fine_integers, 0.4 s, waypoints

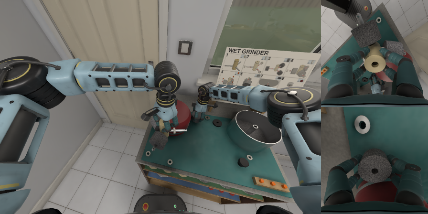R 579 -250 875, 0 0 -100, -98 18 0, 50, tips 20 -32 130, 19 34 131, -19 34 131, -19 -33 131. L 387 -22 1068, 0 -1 -100, 81 59 0, 18, tips 19 18 130, 19 -17 130, -19 -16 130, -19 16 130. Base. Camera 138 -2 1442, 68 -1 -73, -1 -100 0
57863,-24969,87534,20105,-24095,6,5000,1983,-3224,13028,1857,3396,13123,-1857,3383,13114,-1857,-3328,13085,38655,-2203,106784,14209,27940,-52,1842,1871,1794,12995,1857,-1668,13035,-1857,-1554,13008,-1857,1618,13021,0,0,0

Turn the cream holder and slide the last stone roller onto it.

57431,-24855,96696,20283,-24196,-297,3518,1896,-472,12104,1857,-971,11326,-1857,-957,11318,-1857,877,11321,38529,-2158,107185,14213,27949,43,305,1673,-717,11742,2657,2232,10336,-1057,2146,10408,-1057,-2082,10522,-8,-5,1
